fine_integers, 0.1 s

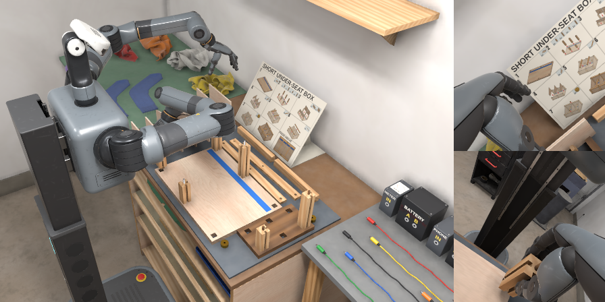R 300 101 115, -1 0 -100, -100 -1 1, 25, tips 17 24 123, 25 65 125, 6 65 124, -14 43 56. L 694 268 289, 0 1 -100, -100 10 0, 96, tips 17 13 122, 29 -106 123, 6 -107 125, -18 -107 121. Base. Camera -204 -1165 1196, 42 66 -62, 84 -54 1
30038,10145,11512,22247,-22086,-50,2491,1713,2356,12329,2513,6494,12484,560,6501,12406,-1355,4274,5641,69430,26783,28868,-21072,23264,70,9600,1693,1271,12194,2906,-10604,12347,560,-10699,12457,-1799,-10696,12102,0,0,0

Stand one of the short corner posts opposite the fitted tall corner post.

29706,10102,11015,22382,-21866,106,992,2193,5673,11119,2320,4652,11862,560,5148,11871,-1347,4283,5643,69432,26780,28869,-21071,23264,74,9600,1693,1265,12196,2906,-10598,12349,560,-10691,12459,-1799,-10701,12099,5,-3,0
